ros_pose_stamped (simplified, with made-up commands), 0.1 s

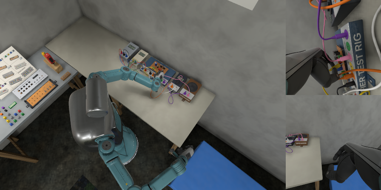R 519 -350 262, 0 50 -87, 100 1 0, 9, tips 18 30 107, 18 64 108, 6 44 74. L 574 382 85, -16 85 -50, -96 -26 -13, 0, tips 18 -36 106, 19 -56 108, 7 -45 62. Base. Camera 237 -497 1527, 9 43 -90, 96 -28 -3
right_pose: {position: {x: 0.5192, y: -0.3504, z: 0.2619}, orientation: {x: -0.679, y: -0.688, z: -0.181, w: 0.183}}
right_gripper: {position: 0.0090}
right_thumb: {thumb_x: 0.0180, thumb_y: 0.0298, thumb_z: 0.1066}
right_index: {index_x: 0.0177, index_y: 0.0641, index_z: 0.1078}
right_middle: {middle_x: 0.0065, middle_y: 0.0435, middle_z: 0.0739}
left_pose: {position: {x: 0.5736, y: 0.3816, z: 0.0854}, orientation: {x: -0.707, y: 0.500, z: 0.360, w: 0.348}}
left_gripper: {position: 0.0000}
left_thumb: {thumb_x: 0.0181, thumb_y: -0.0356, thumb_z: 0.1064}
left_index: {index_x: 0.0185, index_y: -0.0564, index_z: 0.1080}
left_middle: {middle_x: 0.0067, middle_y: -0.0449, middle_z: 0.0621}
base: {forward: 0.0000, left: 0.0000, turn_left: 0.000}

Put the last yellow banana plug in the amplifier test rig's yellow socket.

right_pose: {position: {x: 0.5192, y: -0.3505, z: 0.2618}, orientation: {x: -0.679, y: -0.688, z: -0.181, w: 0.183}}
right_gripper: {position: 0.0093}
right_thumb: {thumb_x: 0.0174, thumb_y: 0.0289, thumb_z: 0.1064}
right_index: {index_x: 0.0178, index_y: 0.0647, index_z: 0.1074}
right_middle: {middle_x: 0.0064, middle_y: 0.0436, middle_z: 0.0732}
left_pose: {position: {x: 0.5731, y: 0.3824, z: 0.0794}, orientation: {x: -0.707, y: 0.500, z: 0.360, w: 0.348}}
left_thumb: {thumb_x: 0.0181, thumb_y: -0.0436, thumb_z: 0.1024}
left_index: {index_x: 0.0195, index_y: -0.0483, index_z: 0.1040}
left_middle: {middle_x: 0.0067, middle_y: -0.0449, middle_z: 0.0620}
